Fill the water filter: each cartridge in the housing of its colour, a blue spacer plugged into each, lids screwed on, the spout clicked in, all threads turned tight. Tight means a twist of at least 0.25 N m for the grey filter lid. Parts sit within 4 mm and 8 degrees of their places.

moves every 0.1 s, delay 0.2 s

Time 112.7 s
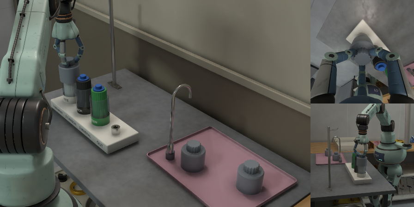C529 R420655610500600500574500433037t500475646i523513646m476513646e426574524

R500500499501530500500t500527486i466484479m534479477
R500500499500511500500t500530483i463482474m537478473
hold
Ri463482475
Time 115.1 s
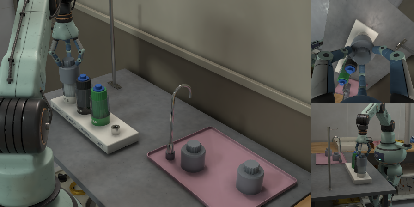C529 R420655609500600500573500568056t500464646i531518646m469518647e426573524

R500500500499447500500
R500500500499448501500
R500500500499448501500t500504500i496498500m504497500
R500500500500447500500
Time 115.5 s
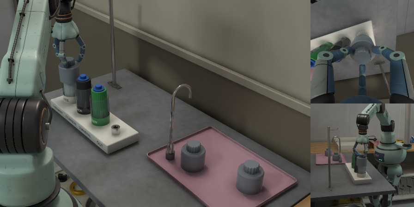C529 R420655609500600500513500599056t500464646i531518646m469518647e425573524

R500500500500451500500t500504500m504497500
R500500500499471500500t500504500i496498500m504498500
Rt500504500m504498500
R500500500500501500500t500504500i497498500m504498500
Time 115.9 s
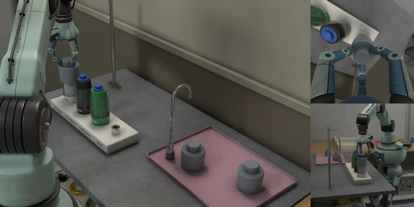C529 R420655609500600500436500577048t500468646i528516646m473515647e425573524

R500500500501506500500t500504500i497498500m505498500
R500500500501523500500t500504501i501501501m500500499
R500500500500540500500t500504499i493497498m507495497
R500501500500548500500t500516493i477489489m522486488
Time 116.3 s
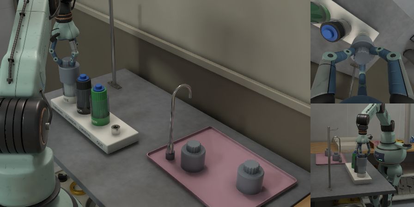C529 R420655609500600500437500577041t500472646i526514646m476514647e426573524

R500501500500550500500t500527486i464481478m534479478
R500500500501549500500t500530483i462480473m536478474
R500500500501550499500t500529484i462480474
R499500500501551499500i462482474m534478475
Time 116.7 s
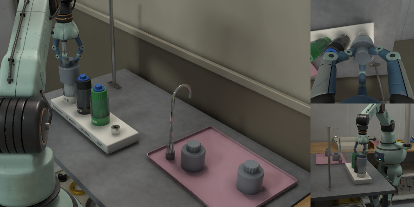C529 R420655609500600500506500600037t500474646i525513646m478513646e426574524

R499500501501551500500m532476476
R499500501501551500500i459485474m530475476
R499500502501551500500i457488474m527472477
R499499503501551499500i454494474m523467477
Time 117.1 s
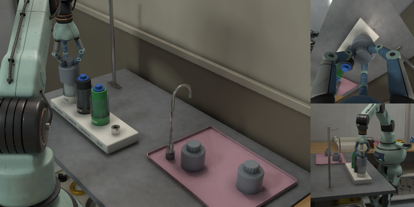C529 R421655609500600500572500569037t500475646i529506645m484519645e426573524

R500499503501548499500i454499476m519462477
R501498501501532500500t501528484i457506478m517456476
Rt501528484i460511480m514451475
Rt501527485i461515482m512447475
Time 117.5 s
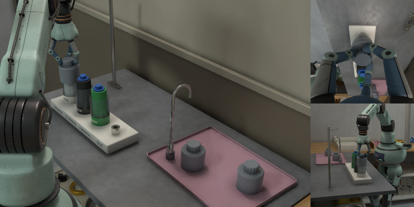C529 R419656610500600500600500509035t500477644i523494642m492529643e425574524

Rt501527485i460517482
Rt501521489i466510485m514455478
R504497499500500499500t500507497i487501496m511481492
R504498499500499499500t500499500i501501500m499501500
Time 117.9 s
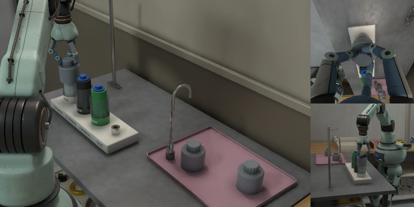C529 R419656610500600500600500504035t500477644i523494642m494530642e425574525

R503499498501499500500t500498500i502502500m497502500
R503499499501498500500t500497499i503504500m495503500
R502500499500498500500t500488501i511514502m481500503
R502501499500498500500t500486502i510522504m481494504
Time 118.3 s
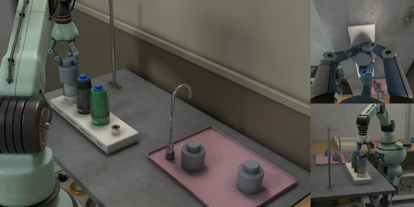C529 R420656609500600500600500506040t500474645i526493642m493530642e425574524

R501501499500498500500t500490501i507526503m485495503
R500501500t500497501i501513502m491492502
Rt500502500m494493501
Ri497501501
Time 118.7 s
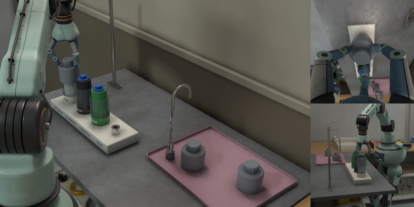C529 R420656609500600500600500509061t500460646i535516646m474525646e426573524

R500497500t500503500i495500500m502495499
R500484500500499500500t500511498i486494497m513491496
R500469500500497500500t500518495i478488492m521487492
R500456500500496500500t500498501i503501501m495502501
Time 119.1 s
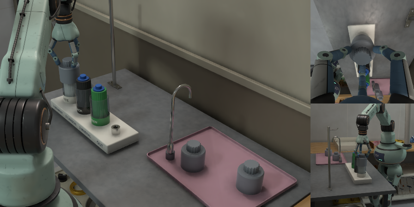C529 R420655609500600500600500509056t500463646i532518646m471518646e426574524

R500449500500495500500t500491502
R501446498500495500500
R503447494500495500500
R507453485499493500500i502501500
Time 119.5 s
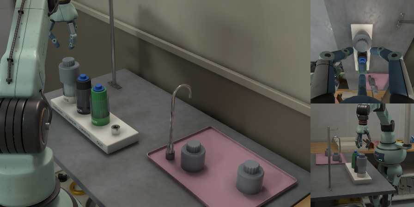C529 R420636609500600500599500516051t500465646i529516646m472516646e425570522

R511462476499490500500
R515473467499486500500
R518483459500483500500
R520492454500483500500
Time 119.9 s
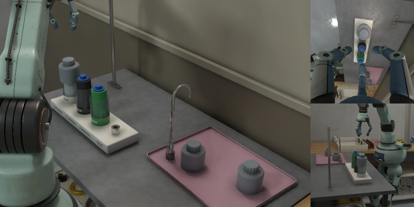C529 R424617602500600500596500529058t500463646i532518647m469518646e427562516

R522497451499483500500
R522500451499483500500
R523500451499483500500
R523500450499483500500
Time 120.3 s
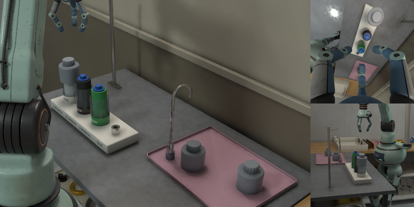C529 R433614582500600501585500552058t500463646i532518647m468518646e431544497

R525501451499483500500
R528501454499483500500
R531501457498483500500
R534502460498482500500
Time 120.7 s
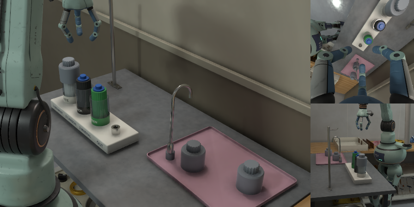C529 R444614561500600501569499572058t500463646i532518647m468518646e433534477

R537503462499482500500
R541504465499482500500
R543504470499482500500
R546505475499482500500
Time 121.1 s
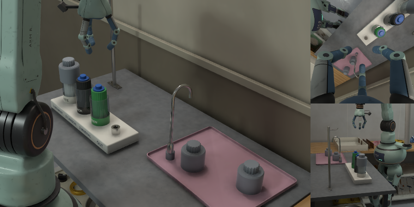C529 R459615544499600501548500588058t500463646i532518647m468518646e434529464

R548505478499482499500
R550506481499483499500
R551506484499483500500
R553507487500483500500
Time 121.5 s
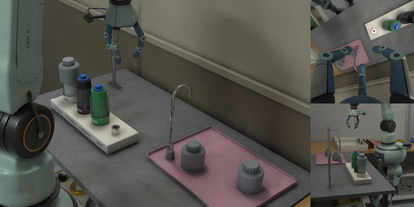C529 R479617533500600500523500597058t500463646i532518647m468518646e436529460

R553507489500483499500
R553507490499483499500
R553508490499483499500
R551512490500483500500
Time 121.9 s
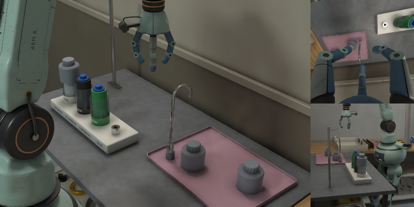C529 R502620527499600500498500600058t500463646i532518647m468518646e444531465

R547518490500483500500
R538527493500485499500
R531537495500487499500
R520546497500491499500
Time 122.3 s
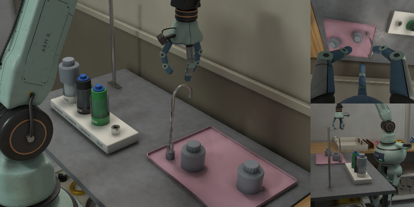C529 R523626522499600500473500596058t500463646i532518647m468518646e456536470

R510551498500494499500
R503553499500495499500
R500554500500495500500
R500554501500495500500
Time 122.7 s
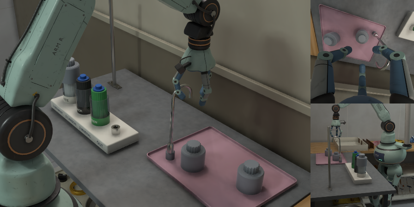C529 R530646521500600500461500592058t500463646i532518647m468518646e466542475

R500553501501495500500
R500546500501496499500
R499537499500497499500
R500521500500498500500
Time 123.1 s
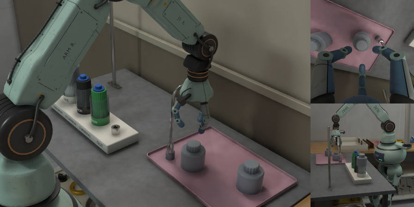C529 R530670521499600500454500589058t500463646i532518647m468518646e475550481

R500507500500499500500
R500500500
hold
hold
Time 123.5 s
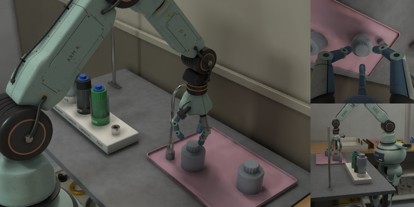C529 R530677521500600500452500588058t500463646i532518647m468518646e479554484

hold
R500508500
R500516500
R500519500
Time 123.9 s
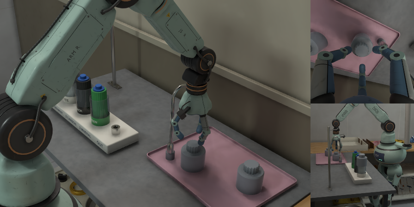C529 R530678521500600500452500588058t500463646i532518647m468518646e478554484

R500517500
R500511500
hold
hold
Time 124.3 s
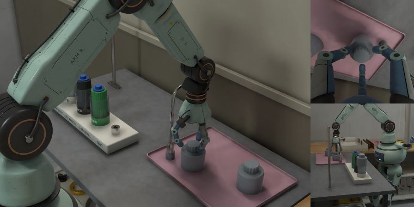C529 R530685521500600500452500588058t500463646i532518647m468518646e481558486

Rt500505500i496498500m504498500
hold
Ri496498500m504498500
Rt500504500i496498500m504498500
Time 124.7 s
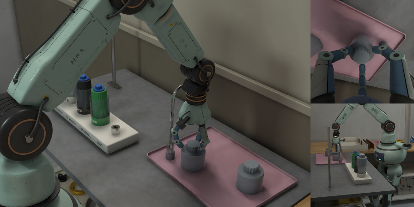C529 R530685521500600500452500588054t500466646i531517647m470518646e482558487

Rt500504500i496498500m504498500
Rt500504500i496498500m504498500
Rt500505500i496498500m504497500
Rt500499500i496498500m499500500
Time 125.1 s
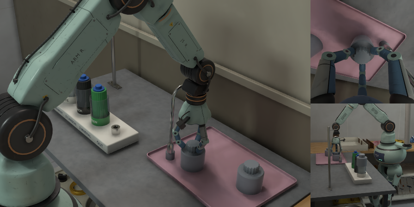C529 R530685521500600500452500588044t500471646i526515647m474515646e482558487

Rt500501500i499499500m501499500
Rt500507497i492495496m509494496
Rt500514495i485491493m517490493
Rt500517493i480489490m521488490
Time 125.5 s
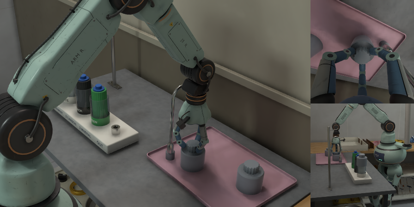C529 R530685521500600500452500588042t500471647i524514647m474515647e482558487

hold
hold
R500485500
R499469499m519487490
